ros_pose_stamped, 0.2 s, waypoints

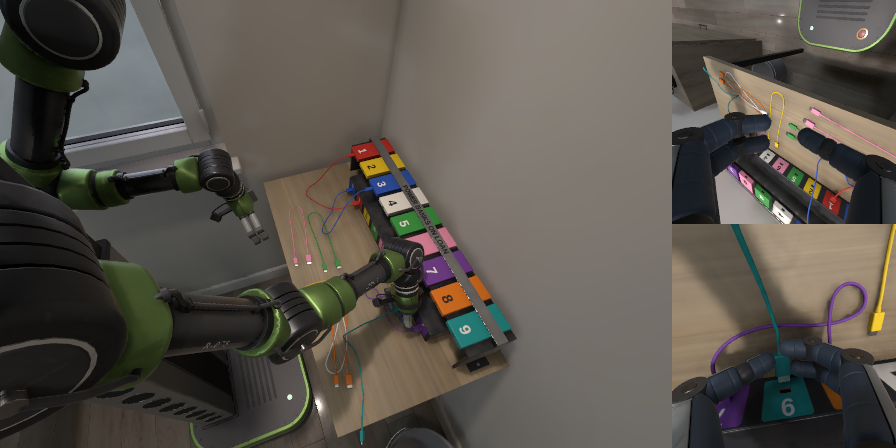R 532 -104 23, -1 9 -100, 2 100 9, 8, tips 0 -17 128, 12 4 131, -12 12 131. L 230 158 166, 24 -53 -82, 0 84 -54, 25, tips 0 22 130, 12 -20 130, -12 -21 131. Base. Camera 254 -355 910, 20 54 -82, 94 -33 1
right_pose: {position: {x: 0.5317, y: -0.1042, z: 0.0226}, orientation: {x: -0.010, y: -0.999, z: -0.046, w: 0.005}}
right_gripper: {position: 0.0077}
right_thumb: {thumb_x: 0.0000, thumb_y: -0.0166, thumb_z: 0.1283}
right_index: {index_x: 0.0115, index_y: 0.0039, index_z: 0.1308}
right_middle: {middle_x: -0.0115, middle_y: 0.0124, middle_z: 0.1308}
left_pose: {position: {x: 0.2300, y: 0.1584, z: 0.1664}, orientation: {x: -0.033, y: 0.952, z: -0.280, w: 0.117}}
left_gripper: {position: 0.0251}
left_thumb: {thumb_x: 0.0000, thumb_y: 0.0216, thumb_z: 0.1297}
left_index: {index_x: 0.0115, index_y: -0.0205, index_z: 0.1304}
left_middle: {middle_x: -0.0115, middle_y: -0.0207, middle_z: 0.1306}
base: {forward: 0.0000, left: 0.0000, turn_left: 0.000}

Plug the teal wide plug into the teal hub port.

right_pose: {position: {x: 0.5424, y: -0.1037, z: 0.0266}, orientation: {x: -0.011, y: -0.996, z: -0.078, w: 0.042}}
right_gripper: {position: 0.0000}
right_thumb: {thumb_x: 0.0000, thumb_y: -0.0130, thumb_z: 0.1265}
right_index: {index_x: 0.0115, index_y: -0.0002, index_z: 0.1285}
right_middle: {middle_x: -0.0115, middle_y: 0.0094, middle_z: 0.1289}
left_pose: {position: {x: 0.2298, y: 0.1583, z: 0.1665}, orientation: {x: -0.033, y: 0.953, z: -0.277, w: 0.118}}
left_gripper: {position: 0.0252}
left_thumb: {thumb_x: 0.0000, thumb_y: 0.0217, thumb_z: 0.1297}
left_index: {index_x: 0.0115, index_y: -0.0206, index_z: 0.1303}
left_middle: {middle_x: -0.0115, middle_y: -0.0208, middle_z: 0.1305}
